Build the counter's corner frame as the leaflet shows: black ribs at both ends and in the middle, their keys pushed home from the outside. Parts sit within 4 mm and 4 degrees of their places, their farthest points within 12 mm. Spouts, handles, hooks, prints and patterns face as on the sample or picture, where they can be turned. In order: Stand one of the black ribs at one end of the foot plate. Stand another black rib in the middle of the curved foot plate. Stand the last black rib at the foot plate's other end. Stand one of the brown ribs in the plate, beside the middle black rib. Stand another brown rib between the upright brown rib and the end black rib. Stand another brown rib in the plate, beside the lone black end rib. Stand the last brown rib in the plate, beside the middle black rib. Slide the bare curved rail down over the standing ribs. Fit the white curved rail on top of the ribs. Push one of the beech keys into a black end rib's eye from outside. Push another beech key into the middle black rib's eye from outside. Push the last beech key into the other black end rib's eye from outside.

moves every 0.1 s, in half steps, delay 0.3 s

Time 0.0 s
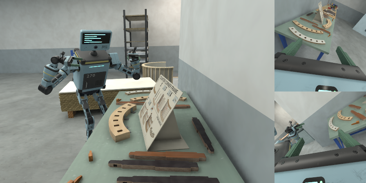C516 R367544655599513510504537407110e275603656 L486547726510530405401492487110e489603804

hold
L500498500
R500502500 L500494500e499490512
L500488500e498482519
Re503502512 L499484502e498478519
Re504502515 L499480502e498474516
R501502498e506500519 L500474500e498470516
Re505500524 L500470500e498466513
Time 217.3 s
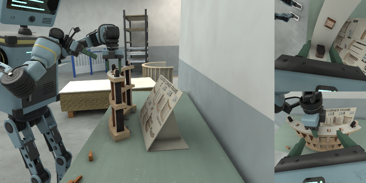C516 R441521493586549513523487404100e376538426 L463543501500600498600500492056e428495569

L500502500500500500522
L500500500
hold
hold
hold
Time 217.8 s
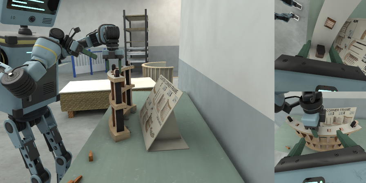C516 R441521493586549513523487403100e376539426 L463543501500600498600500492056e428495569

hold
hold
hold
L500498500
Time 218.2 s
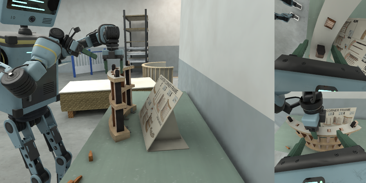C516 R441520493586549513523487404100e376538426 L463543501500600498600500492078e428495570

L500490500
L500476500
L500458500
L498442503
L493438512499500502500
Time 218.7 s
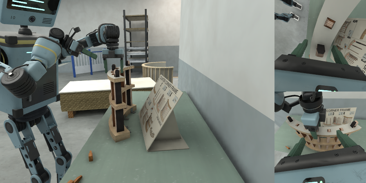C516 R441521493586549513523487404100e376538426 L463540501500600498600500492078e427494569

L487448528496502502500
L474468551492504504500
L464488571488506506500
L459502584484506508500
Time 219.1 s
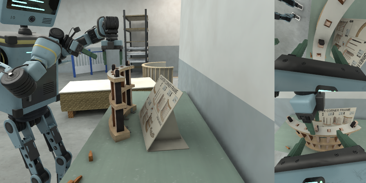C516 R441521493586549513523487403100e376538426 L461528504499600497600501492078e426488572

L454510591483506510500
L451514596484506508500
L452516594484508508500
L454518591487508508500
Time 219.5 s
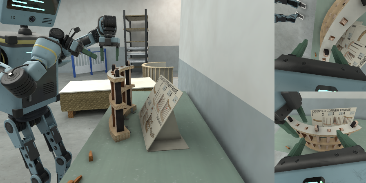C516 R441521493586549514523487404100e376538426 L454527519495599487599503488078e427488590

L460524587491508506464
L472542581498510499500
L484562575508512496500e470524563
L495578566517514490500e480522540
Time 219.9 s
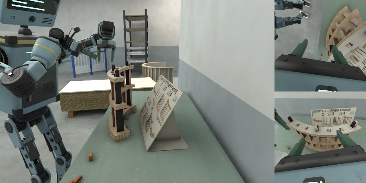C516 R441521493586549514523487404100e376538426 L442531541490597476598506481074e421497623

L504586561524514485500
L508594559529514484500
L508594559529514484500
L507592558528516486500
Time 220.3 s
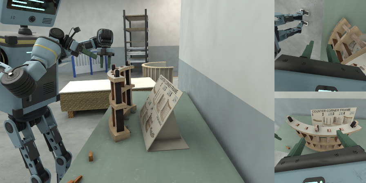C516 R441520493586549513523487404100e376538426 L441547556495599488596501472042e416503634

L507592560530516487500
L508592559530514487500e500522503
L509592554530514487500e505522496
L512590547532508487500e517526480
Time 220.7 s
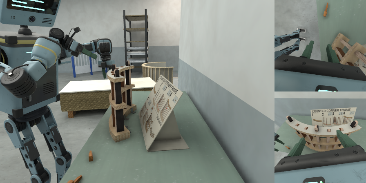C516 R441521493586549513523487404100e376538426 L442568569506599511592499461042e415509636

L518592536535502486500e530530460
L523582520535496484500
L524570508533490482500
L518552499525490486500
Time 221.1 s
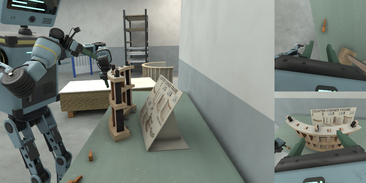C516 R441521493586549513523487404100e376539426 L445589580516593534590501455042e419515632

L512532497514492491500
L506514499506496495500
hold
hold
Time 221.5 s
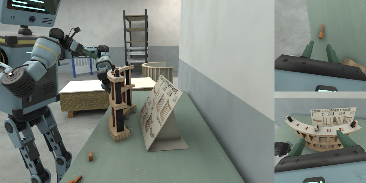C516 R441521493586549513523487403100e376538426 L449600580521583552592500461042e425521621

hold
L502508504
L504516511
L506528519
L508536523500502500500
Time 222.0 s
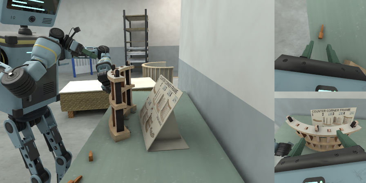C516 R441521493586549513523487404100e376538426 L450601581522582553593500462042e426522619

L509536524
L508534523e498508506
L508530519e498508503
L506524515e494516508
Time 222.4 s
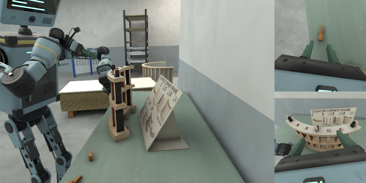C516 R441521493586549513523487404100e376539426 L451608585522582553592500461042e425525621

L506516512e492518511
L501514508e494518508
hold
hold
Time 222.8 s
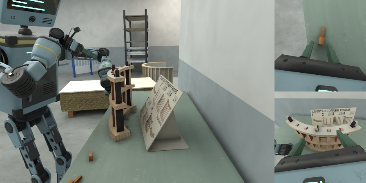C516 R441520493586549513523487404100e376538426 L453613589523582553592500461042e424527622

L500500500
L500500500500500500460
L500500500500500500460
L500500500500500500464
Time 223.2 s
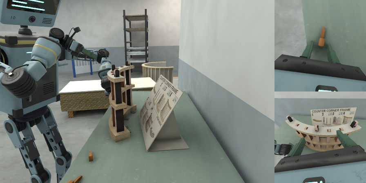C516 R441521493586549513523487404100e376538426 L453615590523582553592500461042e423529623

hold
hold
hold
L500498500
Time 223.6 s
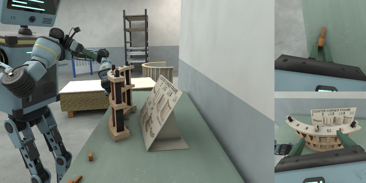C516 R441521493586549513523487404100e376538426 L453615590523582553592500461015e423529623

L498494499
L500484497
L498474496
L498470493
L498470493
L498474496
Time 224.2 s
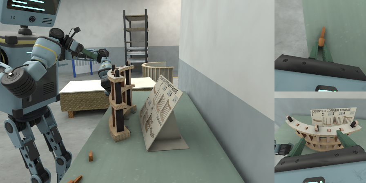C516 R441521493586549513523487404100e376539426 L453613589523582553592500461015e423528624

L500482497
L500490497
hold
hold
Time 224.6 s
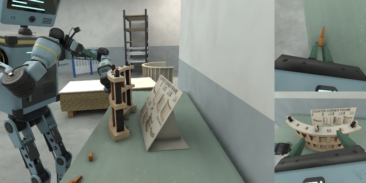C516 R441521493586549513523487404100e376538426 L452607588523582553592500461015e423526624

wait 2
B500501501
B500502510
B500503527
B499505545
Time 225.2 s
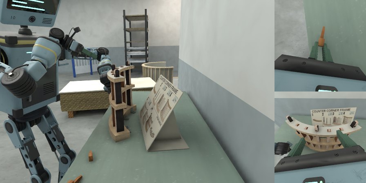C516 R441521493586549514523487404100e377539426 L452606588522582553592500461015e423525625

B499506557
B499507560
B499507555
B499505544
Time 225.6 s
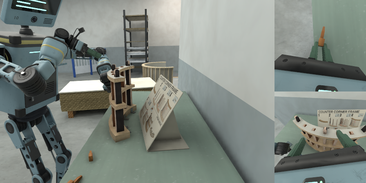C516 R444521506584549522532487406100e384539431 L446606602517582555596500471015e416525633

B499503528
B500501511
hold
hold
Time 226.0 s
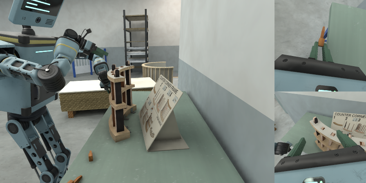C516 R446521529580549535547487413100e401538447 L433606623508582557599500486015e395525651

hold
hold
R506504502498496503500 L502492494499506502500
R517510500496490509480 L506482485495514504500
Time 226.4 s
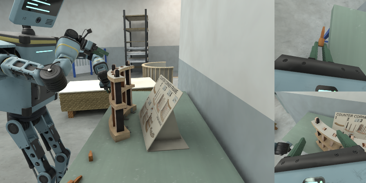C516 R446521529580549535547487413100e402538447 L433606623508582557599500486015e395525651

R533518500491482516500 L513466472491526508500
R545526504486472522500 L517452460488538513500
R555532504484466525500 L520442450485546514500
R559536504484462528500 L522436447483550512500
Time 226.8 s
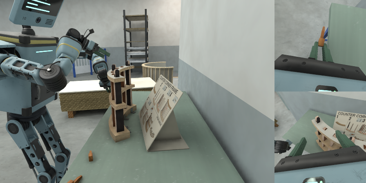C516 R450523529573556539554487417081e402538446 L435602620512584553597502475015e395523652

R559536504486458529500 L524432445484554511500
R556534505487460528500 L524432445487556508500e495462504
R550534507490466523500 L525432444488556506500e497462500
R539534512494474515500 L525432444489556504500
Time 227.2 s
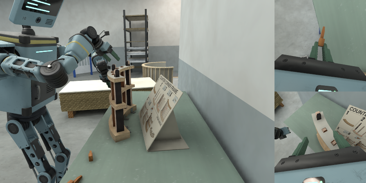C516 R463530530547574548578491438080e404533449 L439588608521591536580506441015e393516653

R526538515496486509500 L522432444490558500500
R518536519498494503500 L522430444491558498500
R513534520 L522430444492556497500
R510528517 L525432444492556494500
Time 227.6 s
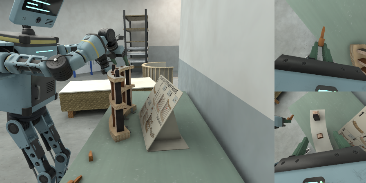C516 R472538533526582551589500455080e406528459 L445572596530594518547501412015e393509653

R506520512 L524432445494556491500e499474494
R505514506 L522430444496556489500
L522428444495556486500
L522430444495556484500
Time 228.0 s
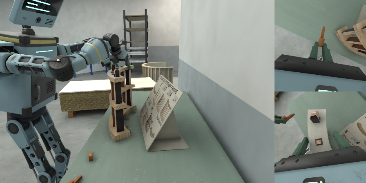C516 R474544536526582551589500455080e406530462 L450557583538592498506496400015e393504652

L522432444497554480500
L524436445498550479500
R500500500 L526450452498540483500
L527468458500528487500
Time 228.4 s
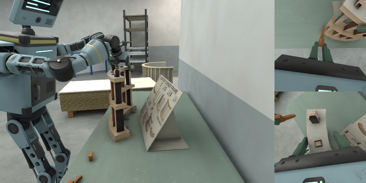C516 R474545537526582551589499455080e406530463 L454541571544587478463495407015e394500650

L527490468499516492500e516492479
L525504476498508496500
L519508484
R500498500500500500460 L512506491
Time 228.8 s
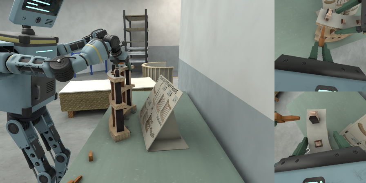C516 R474545537526582551589499455080e406530463 L460534562546582467443500418015e397499646

R500500500500500500460 L505504496
R499500502500500500460
R501500498500500500460
R501500498502500501490
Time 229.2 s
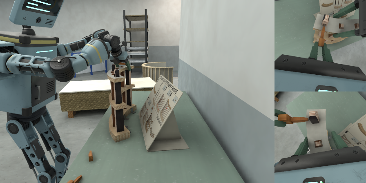C516 R474545537526582551589500455057e406530463 L463535559547582466442499419015e399499643

R501500498502500501490
R501500498500500500490
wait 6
L501500498
hold
hold
hold
R500500500500498500500 L501502498
R498500499 L504502495
L506502492
R497500500 L509502492
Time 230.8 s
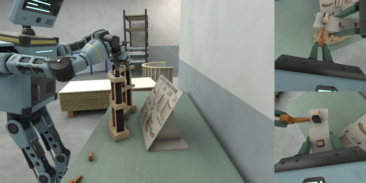C516 R474545537526582551589500455056e406531462 L463535559547582466442499419015e399499643

L512502491501498498500
R497500500500498500500 L512502491
L513502490
L513500490498500499500
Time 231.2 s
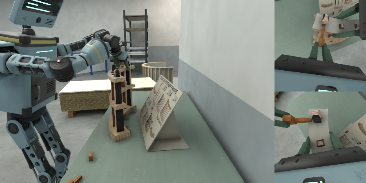C516 R474545537526582551589500455056e406531462 L465535558546582466442499419015e400499642

R496500502500496500500 L512500491
R494500505 L512500491
R492500507500494500500
hold
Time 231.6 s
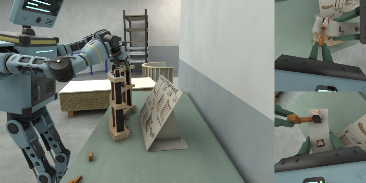C516 R474545537526582551589500455056e406531462 L467536556547582467443500418015e402499639

L508502493
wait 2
R490500507500492500500 L513502490
R488500509 L518502486
L522502484498500496500
